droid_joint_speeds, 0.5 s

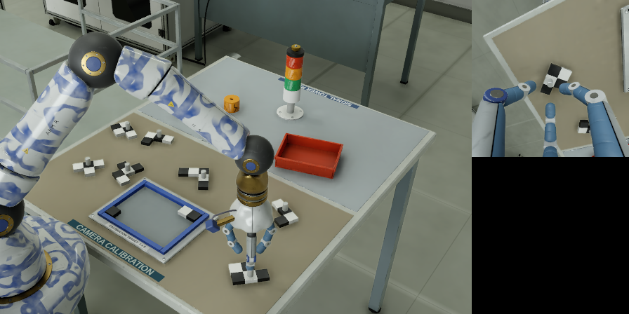R joints 11 37 -34 98 25 53 -102, 450 -282 84, 0 0 -100, 68 73 -1, 40, tips 0 -34 147, 21 13 147, -21 13 147. Torso joints 497. Base. Camera -196 -884 985, 57 57 -60, 72 -70 2

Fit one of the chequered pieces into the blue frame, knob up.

[0.02, 0.09, 0.04, 0.02, 0.04, -0.10, -0.02, 0.80, 0.000, 0.016, -0.001, -0.004, -0.004, 0.000, 0.004, -0.004, 0.000, 0.000, 0.000, 0.000, 0.000]
